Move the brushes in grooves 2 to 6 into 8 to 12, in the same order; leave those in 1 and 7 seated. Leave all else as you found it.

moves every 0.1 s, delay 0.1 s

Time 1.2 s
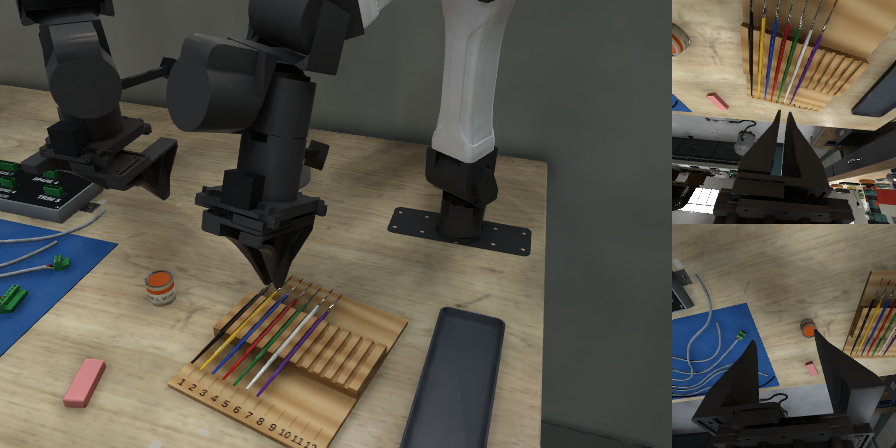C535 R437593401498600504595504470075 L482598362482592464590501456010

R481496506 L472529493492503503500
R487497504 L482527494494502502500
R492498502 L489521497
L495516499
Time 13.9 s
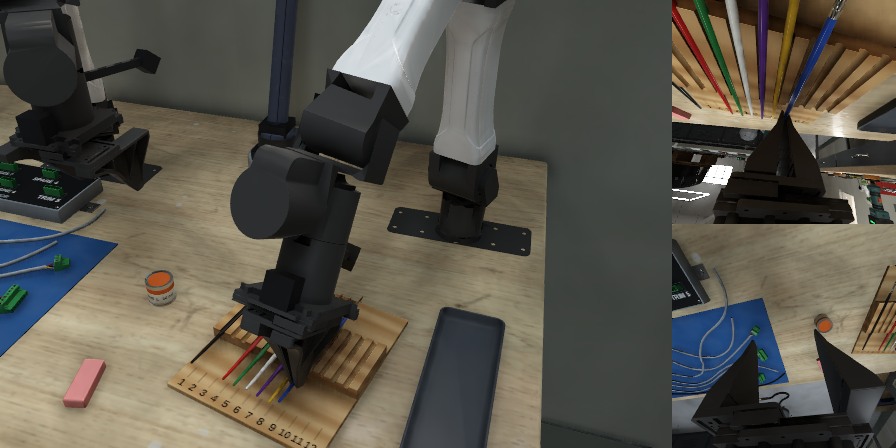C535 R431591403498600504595503470075 L490617347475586455588500453003

hold
hold
hold
L500503501501500500510
L500503501501500500507
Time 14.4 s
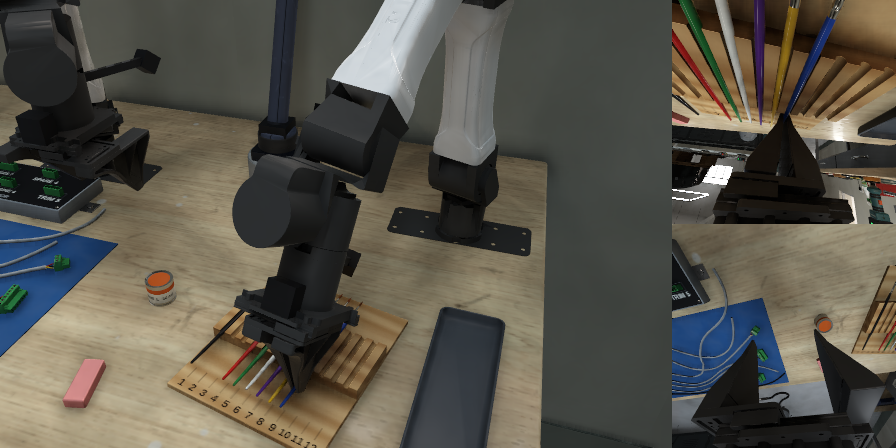C535 R431591403498600504595503470075 L490618348475586455588501453003

L499502501500500500500
hold
hold
hold
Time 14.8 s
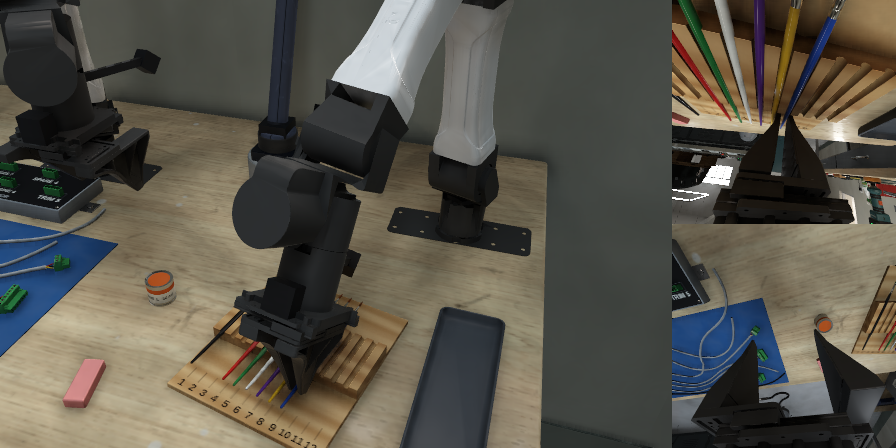C535 R431591403498600504595503470075 L490618348475586455588501453010

L500491501
L500481501
L498476500
L493478500
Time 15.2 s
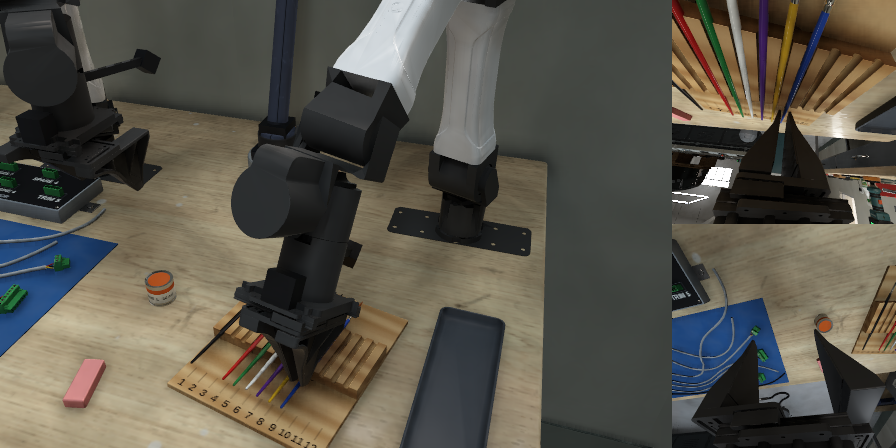C535 R431591403498600504595503470075 L490615348476586455588500453010

L485484504
L478489510
L473494514
L473499514500500500500
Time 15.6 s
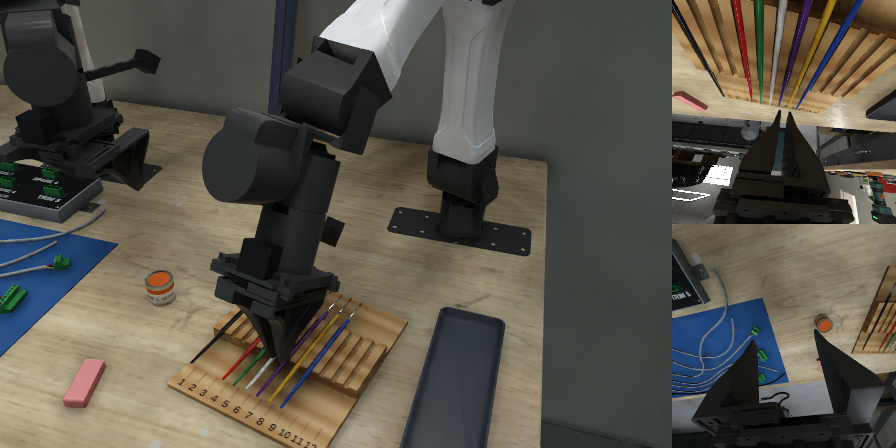C535 R431591403498600504595503470075 L484609351475586455588501453010

L478503512
L484505509
L490508505
L495511503
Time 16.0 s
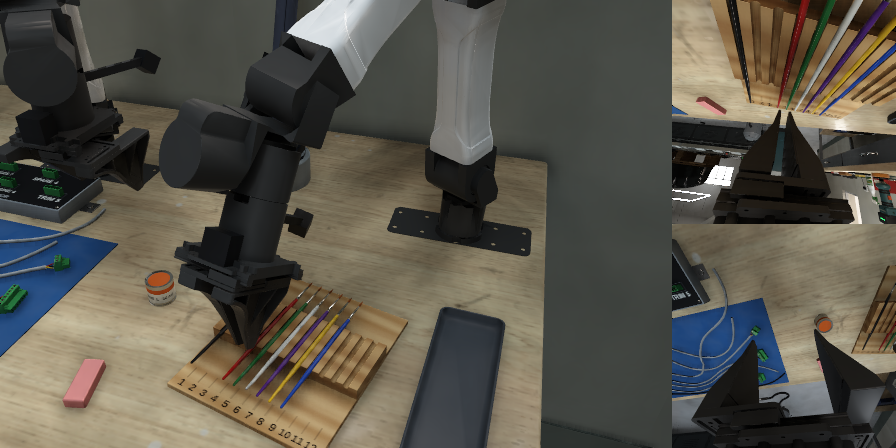C535 R431591403498600504595503470075 L476611356475586455588501453010

L497510501
L499509501
hold
hold
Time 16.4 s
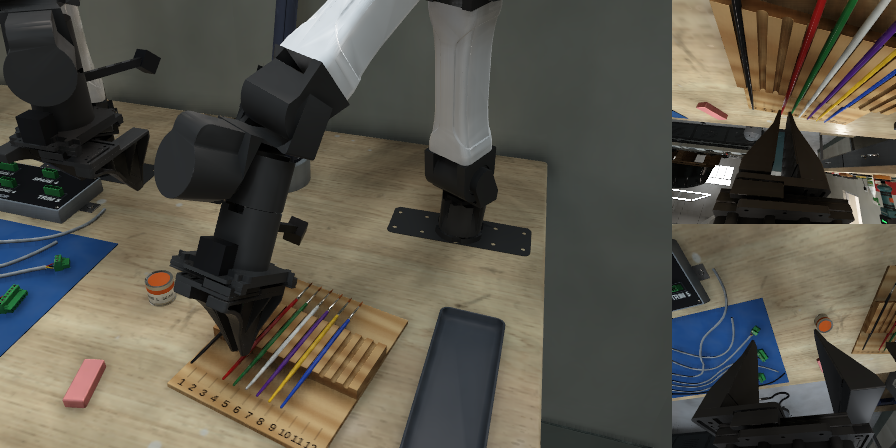C535 R431591403498600504595503470075 L475613356474586455588501453010

hold
L500506501
L500509502501499499500
L501512502
L501512501
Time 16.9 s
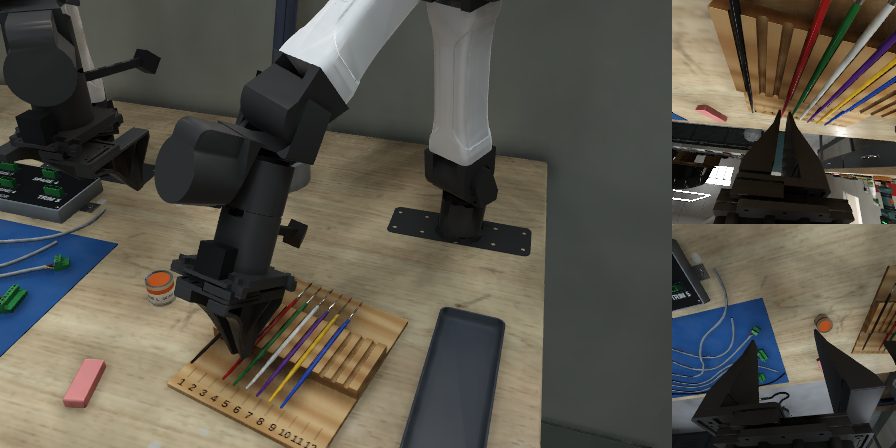C535 R431591403498600504595503470075 L475615356475586456588501453010

L501510501
hold
L500504500
L500503500
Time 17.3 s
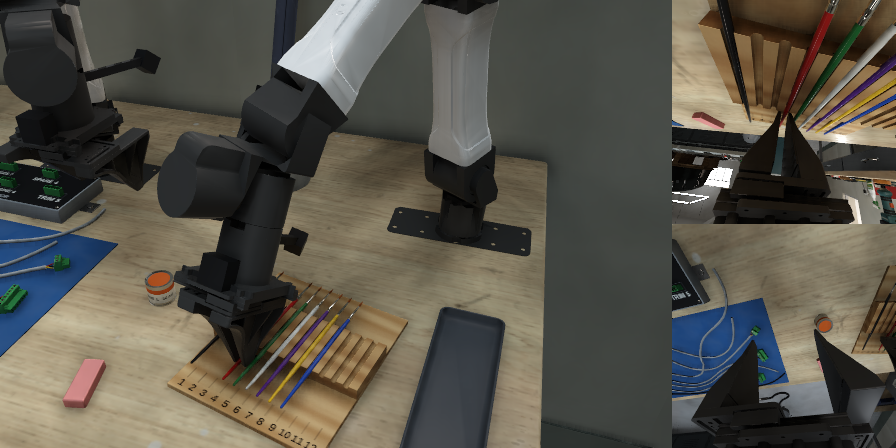C535 R431591403498600504595503470075 L475618356475586456588501453010

L501503500500500500491
hold
L500502502
hold
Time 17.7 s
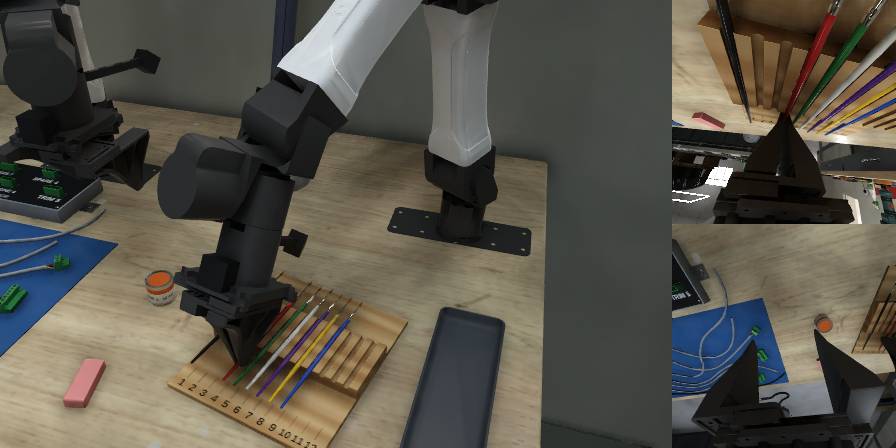C535 R431591403498600504595503470075 L475618356475586456588502453003

hold
hold
L501492501
L501483500
L503479498
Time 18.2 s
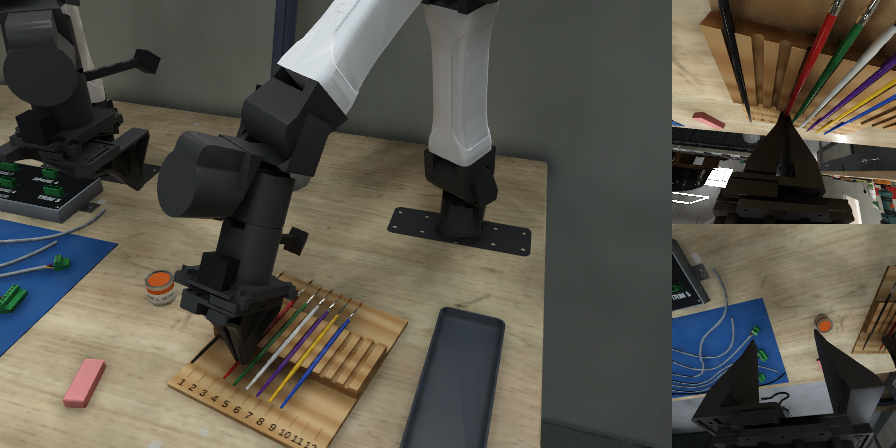C535 R431591403498600504595503470075 L475617356475586456588501453003

L505480496
L515485490
L525490484
L531494481499500500500
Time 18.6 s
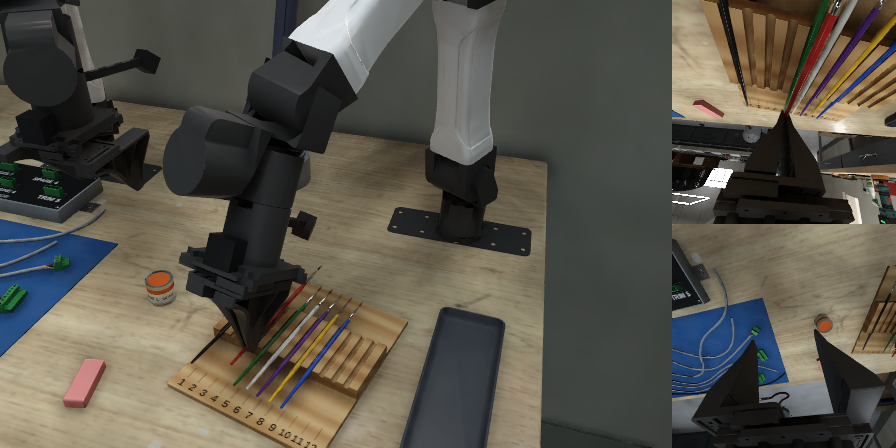C535 R431591403498600504595503470075 L481610353475586456588501453003

L532498483
L528501487
L521504490
L513507494
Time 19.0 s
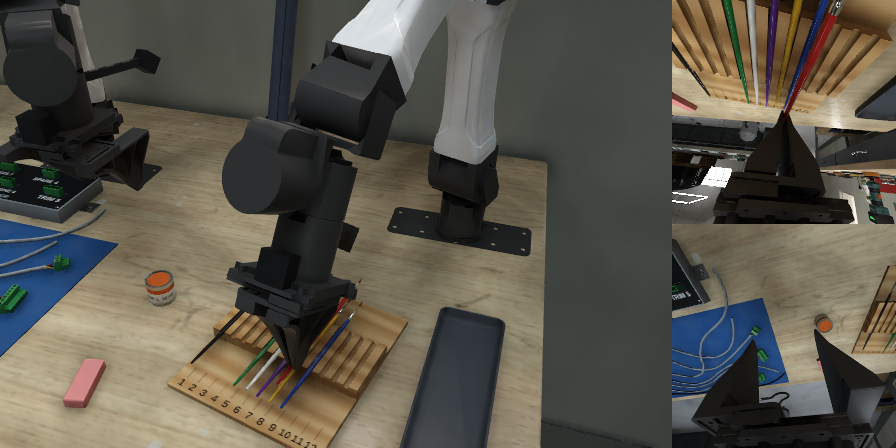C535 R431591403498600504595503470075 L491610347476586455588500453003

L507509497
L503508498
L501506499
L500505499500500500500
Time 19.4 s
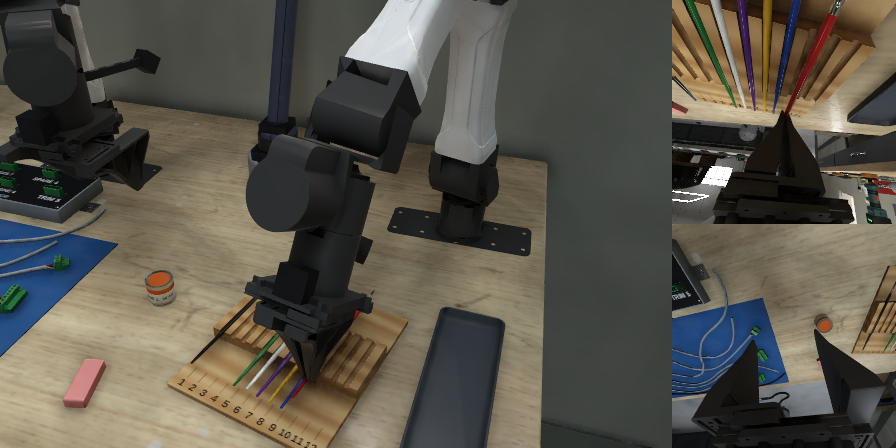C535 R431591403498600504595503470075 L494613346476586455588501453003

hold
hold
hold
L501510501
L500516500
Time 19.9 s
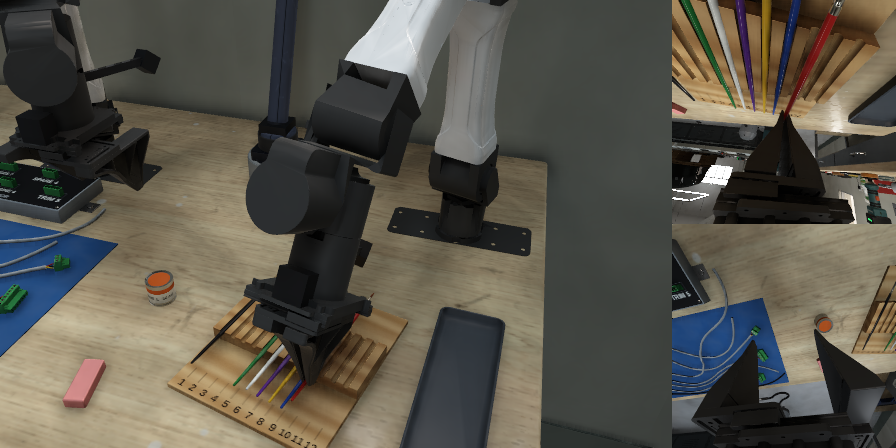C535 R431591403498600504595503470075 L493614346476586455588500453003

L500516501
L501511500
hold
hold
